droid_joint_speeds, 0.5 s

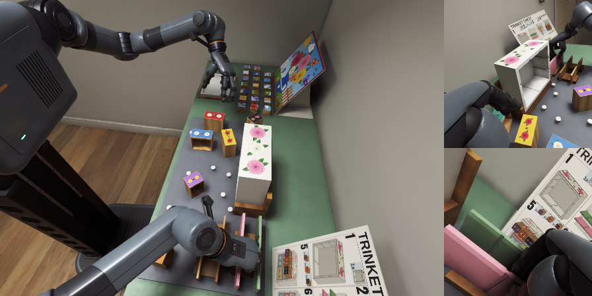R joints 25 47 -47 101 18 -63 62, 601 -210 88, -1 0 -100, 99 -10 -1, 4, tips 17 36 123, 24 56 125, 6 56 125, -13 40 61. L joints 10 52 5 106 91 -86 -13, 502 304 239, -27 -32 -91, -75 66 0, 96, tips 17 11 122, 28 -100 125, 6 -106 125, -13 -40 67. Torso joints 747. Base. Camera 547 -357 719, -1 64 -77, 100 4 2

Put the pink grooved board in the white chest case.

[0.04, 0.07, 0.02, 0.10, 0.08, -0.08, 0.00, 1.00, 0.000, 0.000, 0.000, 0.000, 0.000, 0.000, 0.000, 0.000, 0.000, 0.000, 0.004, -0.007, 0.00, 0.00, 0.00, 0.00, 0.00, 0.00, 0.00, 0.00, 0.000, 0.000, 0.000, 0.000, 0.000, 0.000, 0.000, 0.000, 0.000, 0.000, 0.000, 0.000, 0.001, 0.000, 0.000, 0.000]
